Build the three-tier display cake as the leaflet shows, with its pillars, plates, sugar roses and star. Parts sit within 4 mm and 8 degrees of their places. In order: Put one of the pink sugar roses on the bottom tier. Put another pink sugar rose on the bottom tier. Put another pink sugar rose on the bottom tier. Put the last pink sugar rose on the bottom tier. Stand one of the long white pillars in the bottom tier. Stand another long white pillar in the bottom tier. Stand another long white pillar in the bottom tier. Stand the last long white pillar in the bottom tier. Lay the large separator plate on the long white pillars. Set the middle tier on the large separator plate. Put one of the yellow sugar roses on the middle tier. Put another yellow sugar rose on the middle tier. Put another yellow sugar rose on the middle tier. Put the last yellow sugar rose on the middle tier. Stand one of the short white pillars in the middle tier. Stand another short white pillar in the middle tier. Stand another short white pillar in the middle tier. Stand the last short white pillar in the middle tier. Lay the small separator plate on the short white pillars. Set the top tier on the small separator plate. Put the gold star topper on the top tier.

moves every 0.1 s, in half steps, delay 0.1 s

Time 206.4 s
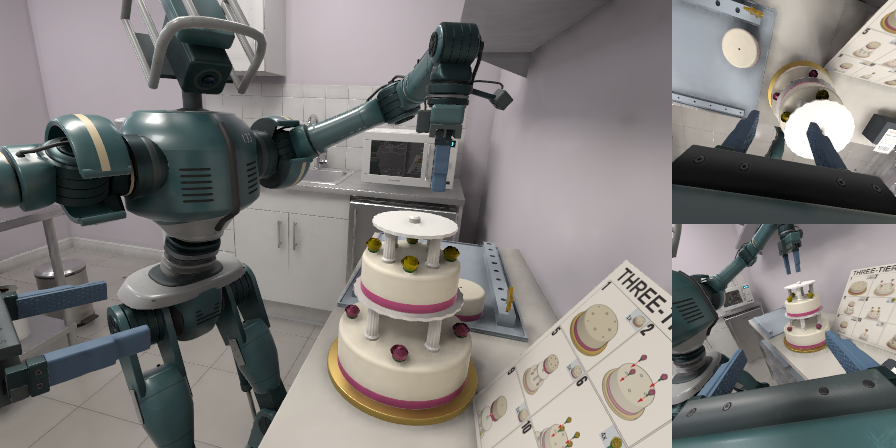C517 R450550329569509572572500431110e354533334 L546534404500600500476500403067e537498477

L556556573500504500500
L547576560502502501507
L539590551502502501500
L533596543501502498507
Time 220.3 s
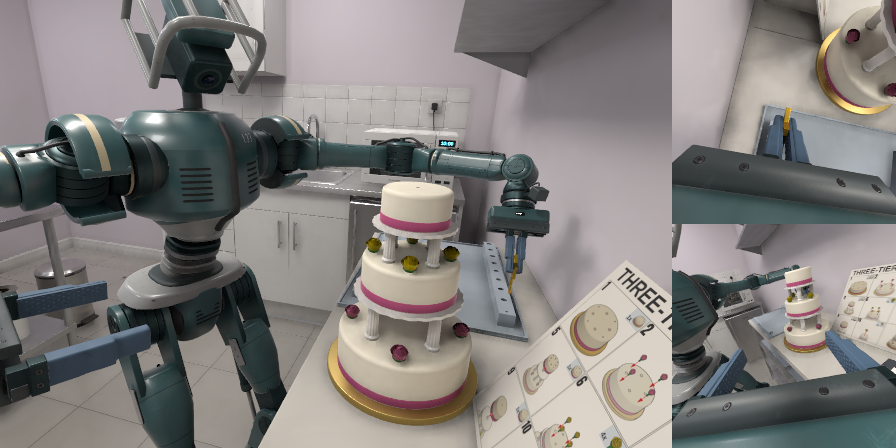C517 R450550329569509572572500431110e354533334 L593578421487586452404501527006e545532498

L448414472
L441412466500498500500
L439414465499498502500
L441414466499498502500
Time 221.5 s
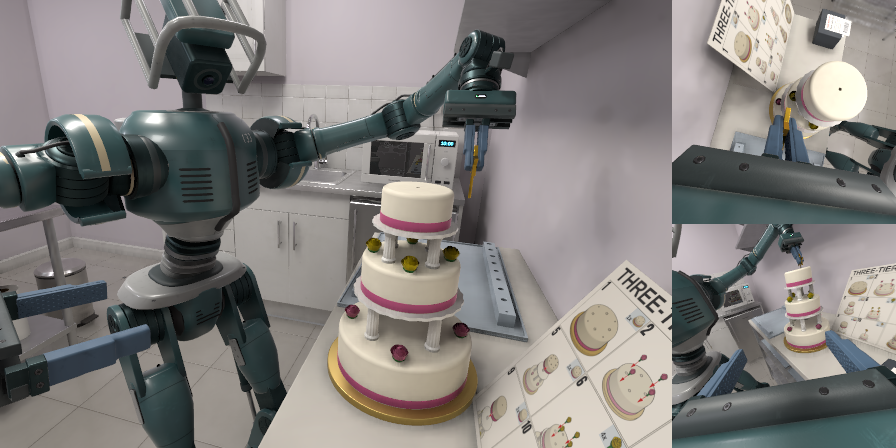C517 R450550329569509572572500431110e354533334 L558523400489587451403501523006e542508492

L470456483
L486478492
hold
L500500500
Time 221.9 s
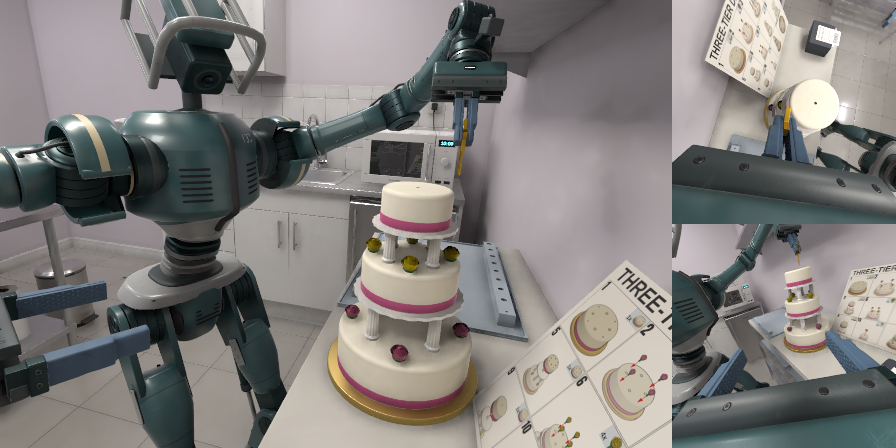C517 R450550329569509572572500431110e354533334 L552515397489587452402500522006e540502488

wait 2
L500500500
L490500493
L468500482
L445500469
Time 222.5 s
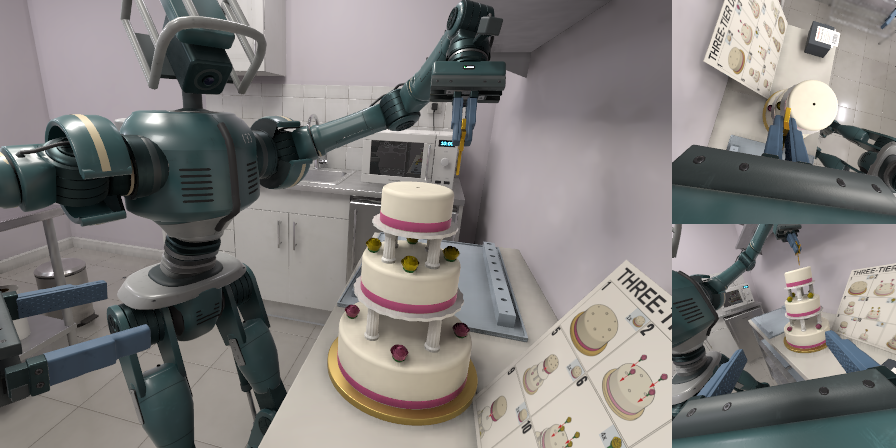C517 R450550329569509572572500431110e354533334 L550515396489587451402500522006e540502488

L431500459
L431500459
L445500469499498502500
L464500481e495488490
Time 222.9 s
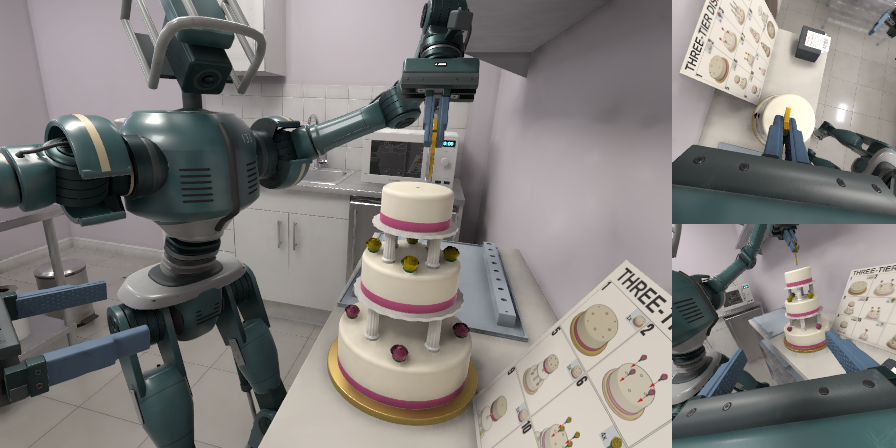C517 R450550329569509572572500431110e354533334 L538515389490587452402501522006e539500483

L484500491
hold
hold
L502506501
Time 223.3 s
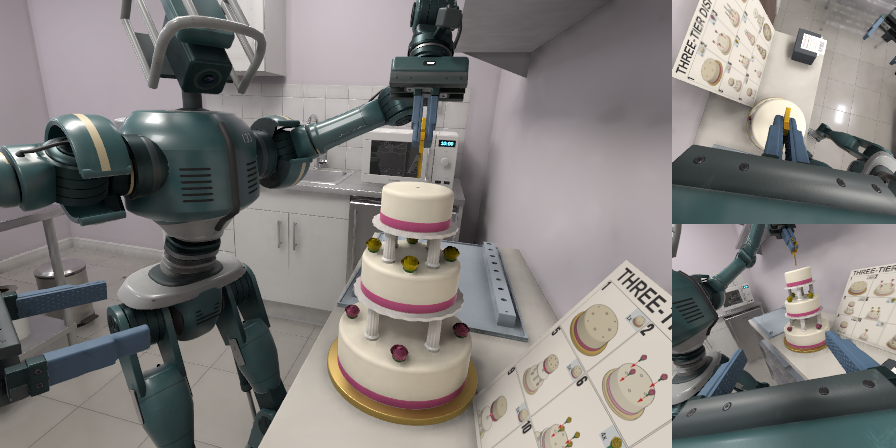C517 R450550329569509572572500431110e354533334 L533515386489587451402500521006e538499481

L502510499498500499500
L501512498
L500512500
L500512500
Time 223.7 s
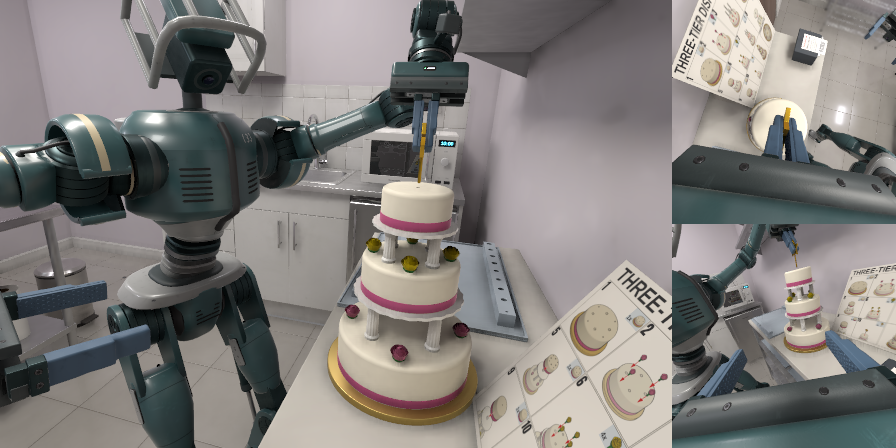C517 R450550329569509572572500431110e354533334 L534517386489586450402500521006e539500482

L500512500
L500516500
L500522500
L502528501
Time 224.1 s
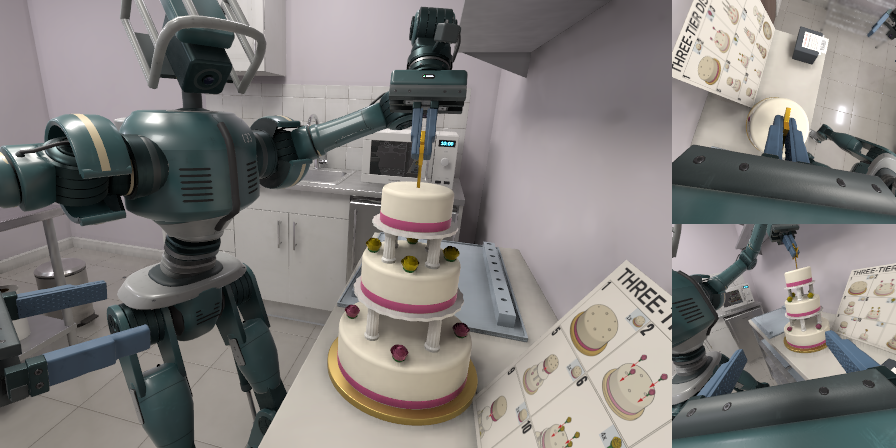C517 R450550329569509572572500431110e354533334 L533520386490586450402500521006e540501483

L502526501
L500516500
hold
hold
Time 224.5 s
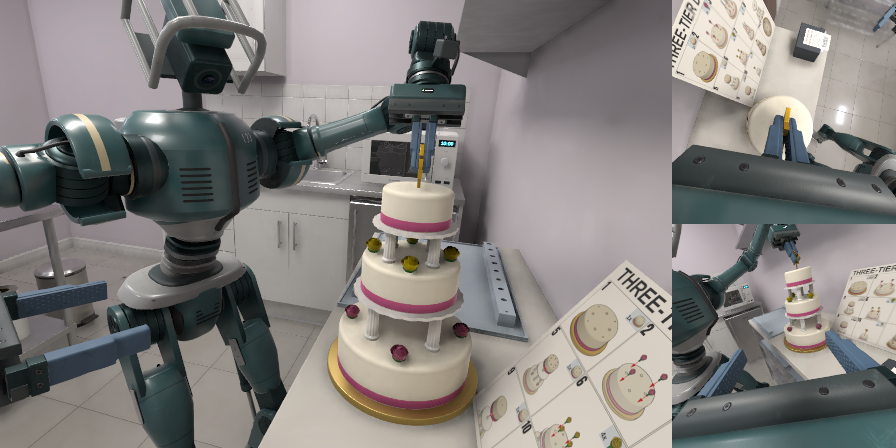C517 R450550329569509572572500431110e354533334 L534524386489586450402500521006e541504484

L500500500
L500500500500500500518
hold
hold
hold
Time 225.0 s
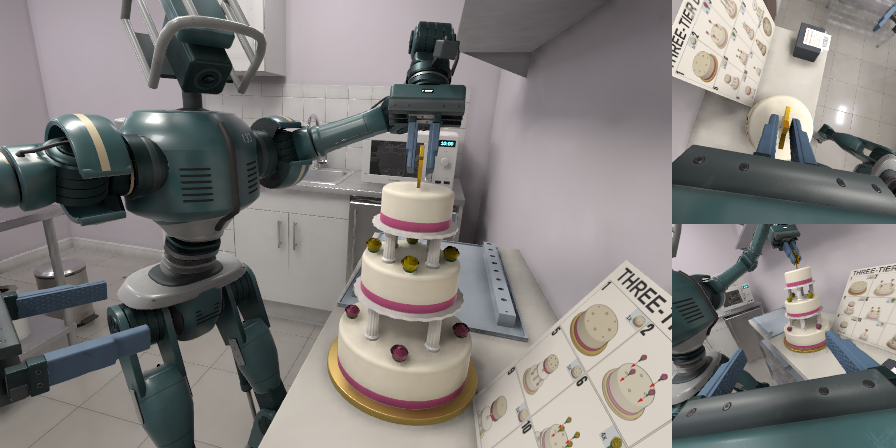C517 R450550329569509572572500431110e354533334 L534524386489586450402500521021e541504484

L501496502500500500509
L504476514
L505454531500500500519
L506448556
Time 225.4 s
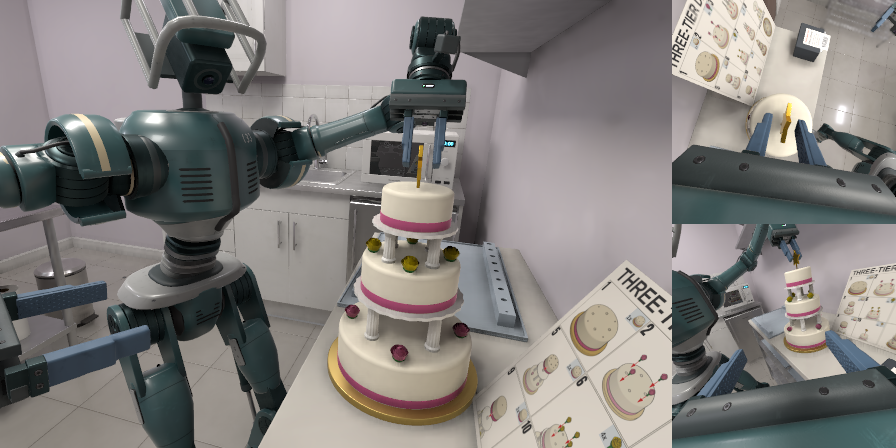C517 R450550329569509572572500431110e354533334 L534521388489586450402500521037e540503484

L510458578500500500534e494490561
L513478598
L512494608500502500539
L511502610
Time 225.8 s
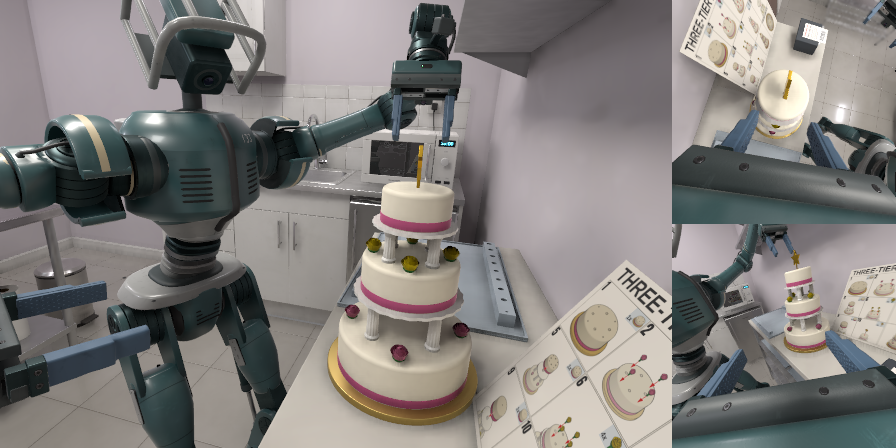C517 R450550329569509572572500431110e354533334 L536514405490586450402500521073e540502496

L512504608502500501533
L509504590502500501500
L505502566e483512556
L502502534e489504530
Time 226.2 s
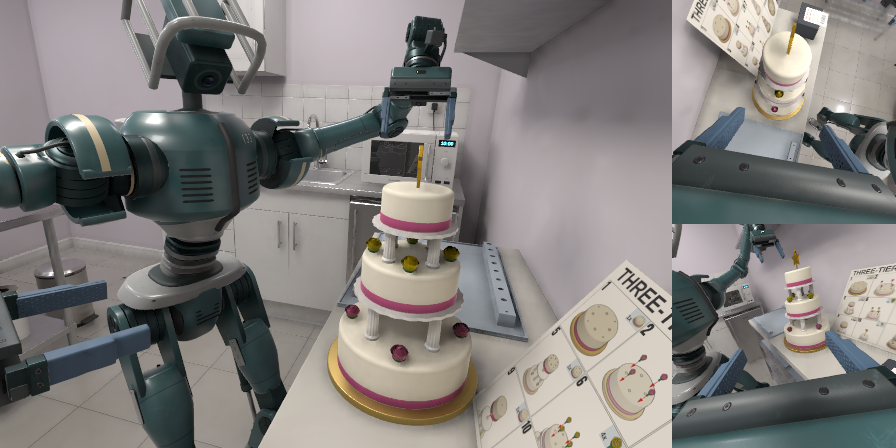C517 R450550329569509572572500431110e354533334 L539514426490586450402501521109e538508514

L500500513
hold
hold
hold
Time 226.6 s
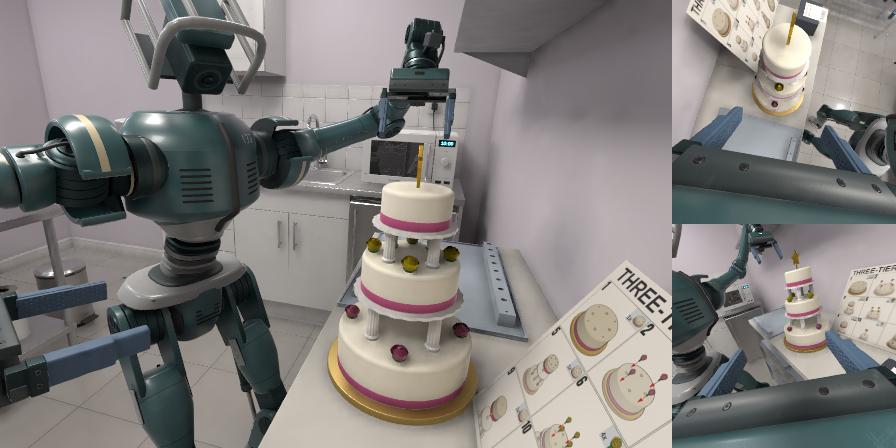C517 R450550329569509572572500431110e354533334 L539514429489586450402500522110e536509518

hold
hold
hold
hold
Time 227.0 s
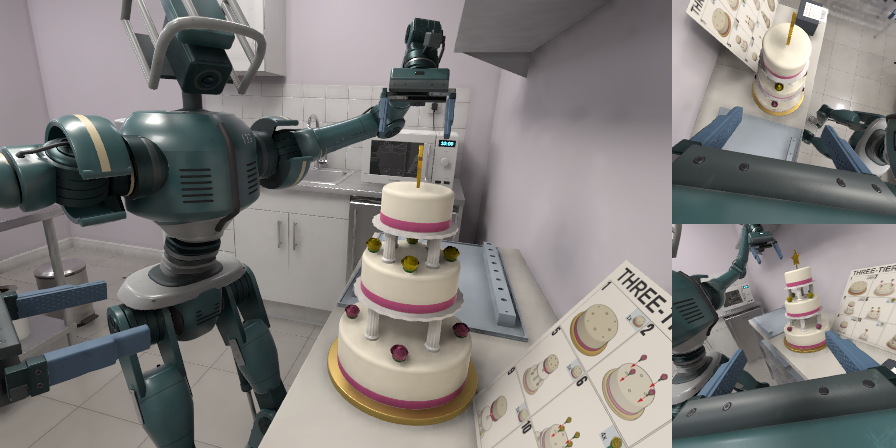C517 R450550329569509572572500431110e354533334 L539514429489586451402500522110e536509518

hold
hold
hold
hold
